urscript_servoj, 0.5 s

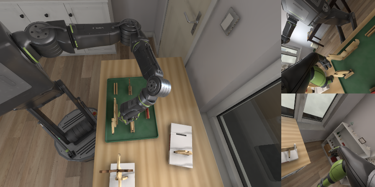R joints 88 28 -63 91 -124 95 -127, 578 -115 320, 0 0 -100, 100 0 0, 96, tips 15 -12 123, 21 106 124, 4 106 125, -13 107 122, -28 104 102. L joints 69 71 -71 96 122 -86 -109, 403 313 156, 22 -14 -97, 58 81 1, 24, tips 15 -27 125, 24 -66 126, 6 -67 125, -10 -40 66, -21 -39 60. Torso joints 451. Base. Camera 561 214 720, -35 33 -88, 65 76 3
servoj([1.5342, 0.4937, -1.0997, 1.5852, -2.1615, 1.6651, -2.2230]) # right
rq_move(0) # right
set_thumb([0.015, -0.012, 0.123]) # right
set_index([0.021, 0.106, 0.124]) # right
set_middle([0.004, 0.106, 0.125]) # right
set_ring([-0.013, 0.107, 0.122]) # right
set_little([-0.028, 0.104, 0.102]) # right
servoj([1.2123, 1.2460, -1.2411, 1.6721, 2.1320, -1.4950, -1.9028]) # left
rq_move(190) # left
set_thumb([0.015, -0.027, 0.125]) # left
set_index([0.024, -0.066, 0.126]) # left
set_middle([0.006, -0.067, 0.125]) # left
set_ring([-0.010, -0.040, 0.066]) # left
set_little([-0.021, -0.039, 0.060]) # left
set_torso([0.451])
set_base([0.000, 0.000, 0.0000])

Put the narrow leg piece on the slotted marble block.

servoj([1.1760, 1.2393, -1.2489, 1.6415, 2.1211, -1.4809, -1.9548]) # left
rq_move(222) # left
set_thumb([0.015, -0.033, 0.125]) # left
set_index([0.024, -0.059, 0.126]) # left
set_middle([0.006, -0.062, 0.125]) # left
set_base([0.000, 0.000, -0.0001])
